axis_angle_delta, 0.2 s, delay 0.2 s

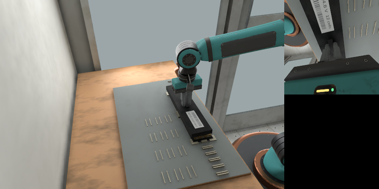R 491 -298 81, -3 2 -100, 94 -34 -3, 13. Camera 993 234 648, -39 -71 -58, -86 51 -6

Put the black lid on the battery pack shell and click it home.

position: -1.2 -0.4 -1.0; rotation: 0.53 0.85 0.00 0.5; gripper: 0.0
